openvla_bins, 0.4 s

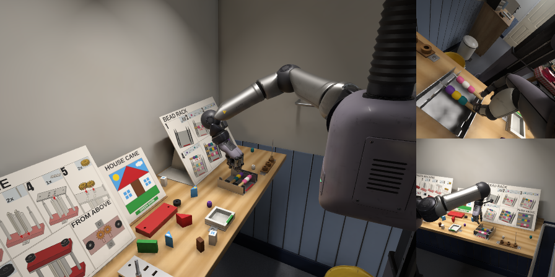R 97 108 907, 2 85 52, 79 31 -53, 8, tips 12 25 104, 13 55 105, 5 37 59, -8 34 54. Base. Camera 522, -2 -93 -36

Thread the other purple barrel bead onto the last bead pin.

127 129 126 129 121 127 56 128 121 128 128 135 128 128 128 130 128 128 129 128 128 128
